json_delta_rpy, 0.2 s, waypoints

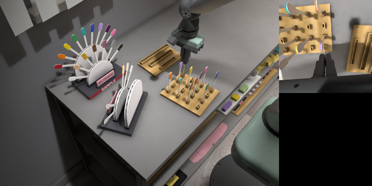R 442 80 108, 0 0 -100, 100 9 0, 3. Camera 21 716 793, 48 -44 -76, -71 -70 -4

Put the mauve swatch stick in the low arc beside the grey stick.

{"arm": {"position": {"x": 0.0, "y": 0.0, "z": 8.7}, "rotation": {"roll": 0.0, "pitch": -0.1, "yaw": 0.0}, "grip": 0.00}}
